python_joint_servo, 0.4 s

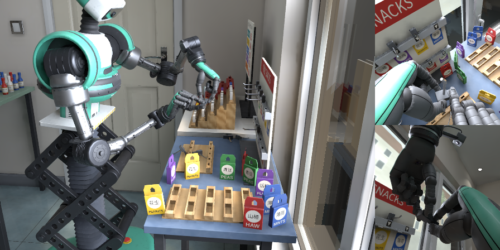R joints 14 3 -60 98 65 87 -82, 440 -7 239, 93 -36 -5, -5 -25 97, 0, tips 16 34 125, 17 53 126, 6 45 62, -10 43 56, -22 42 51. L joints 59 35 -45 121 55 -88 56, 454 18 250, -15 -31 -94, -96 26 7, 6, tips 15 -32 124, 15 -62 125, 6 -45 63, -10 -42 57, -22 -41 51. Torso joints 255. Base. Camera 528 -1213 583, -11 94 -33, 99 11 0
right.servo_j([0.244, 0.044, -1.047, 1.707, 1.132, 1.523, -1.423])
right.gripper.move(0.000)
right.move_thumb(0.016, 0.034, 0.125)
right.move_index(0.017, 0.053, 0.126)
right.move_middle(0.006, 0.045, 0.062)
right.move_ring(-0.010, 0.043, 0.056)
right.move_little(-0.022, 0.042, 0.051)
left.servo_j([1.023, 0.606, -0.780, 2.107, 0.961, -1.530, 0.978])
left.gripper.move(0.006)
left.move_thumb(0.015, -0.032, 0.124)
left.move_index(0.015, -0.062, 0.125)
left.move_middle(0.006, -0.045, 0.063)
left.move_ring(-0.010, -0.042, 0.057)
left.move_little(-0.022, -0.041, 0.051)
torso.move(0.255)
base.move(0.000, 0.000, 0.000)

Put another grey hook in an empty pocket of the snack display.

right.gripper.move(0.010)
right.move_thumb(0.015, 0.030, 0.124)
right.move_index(0.015, 0.063, 0.126)
right.move_middle(0.006, 0.044, 0.070)
right.move_ring(-0.010, 0.042, 0.061)
right.move_little(-0.022, 0.041, 0.055)
left.gripper.move(0.000)
left.move_thumb(0.017, -0.044, 0.120)
left.move_index(0.018, -0.050, 0.122)
left.move_ring(-0.010, -0.042, 0.056)
left.move_little(-0.021, -0.041, 0.052)
